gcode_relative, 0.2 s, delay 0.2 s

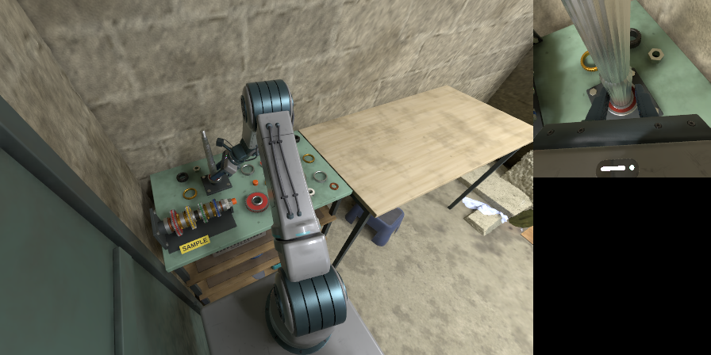R 649 53 59, 29 67 -68, 92 -39 1, 38. Camera -10 117 747, 60 -27 -75, -42 -91 0

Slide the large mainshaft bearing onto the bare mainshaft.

G91 G1 X0.3 Y0.0 Z10.8 A0.0 B0.0 C0.0 S62.1
